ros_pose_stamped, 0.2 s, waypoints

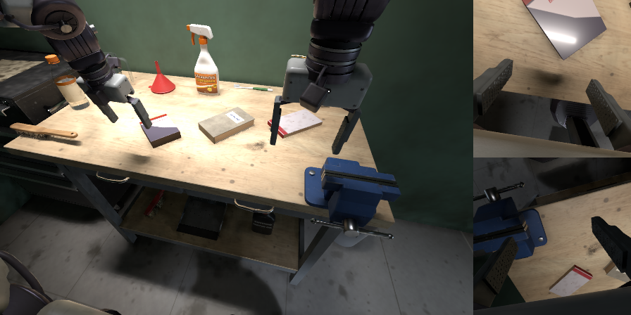R 445 -38 1111, 0 0 -100, 0 100 0, 104. L 534 427 1025, 19 -2 -98, -5 -100 1, 104. Camera 135 21 1359, 69 16 -71, 23 -97 0
right_pose: {position: {x: 0.4453, y: -0.0381, z: 1.1113}, orientation: {x: 0.001, y: -1.000, z: 0.001, w: 0.001}}
right_gripper: {position: 0.1040}
left_pose: {position: {x: 0.5342, y: 0.4267, z: 1.0247}, orientation: {x: 0.995, y: -0.022, z: 0.098, w: 0.008}}
left_gripper: {position: 0.1040}

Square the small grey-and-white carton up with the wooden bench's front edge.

right_pose: {position: {x: 0.4448, y: -0.0380, z: 1.1114}, orientation: {x: 0.001, y: -1.000, z: 0.000, w: 0.000}}
left_pose: {position: {x: 0.6160, y: 0.4134, z: 0.9916}, orientation: {x: 0.985, y: -0.034, z: 0.168, w: 0.009}}
